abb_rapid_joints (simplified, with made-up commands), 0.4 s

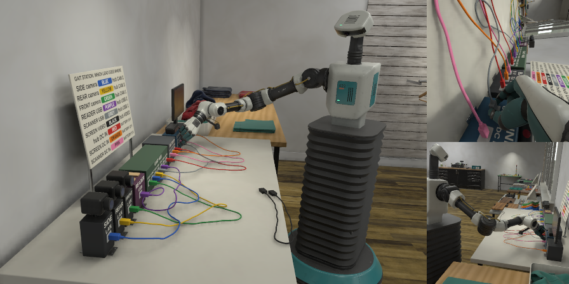R joints 8 63 82 65 -36 -60, 518 -636 853, 41 -54 -73, 80 60 1, 2, tips 19 35 124, 16 59 125, 7 45 62, -10 43 55, -22 42 51. Torso joints 283. Base. Camera 1702 403 1325, -78 -56 -28, -59 81 2
MoveAbsJ [8.3,63.1,82.3,65.1,-35.6,-59.5], v10, fine, tool0;
g_MoveTo 2.5;
Set_thumb [19.1,34.7,123.6];
Set_index [15.9,59.3,125.5];
Set_middle [6.7,45.1,62.4];
Set_ring [-10.1,43.0,55.3];
Set_little [-22.1,42.1,50.5];
Set_torso [282.8];
Set_base [0.0,0.0,0.0];

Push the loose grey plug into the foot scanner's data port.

MoveAbsJ [4.7,64.8,85.3,62.3,-33.3,-54.4], v40, fine, tool0;
g_MoveTo 0.0;
Set_thumb [20.7,70.0,105.9];
Set_index [23.6,22.9,104.5];
Set_middle [6.6,45.0,63.1];
Set_ring [-10.2,43.1,55.3];
Set_little [-21.4,41.4,51.0];
Set_base [0.4,-0.5,0.0];
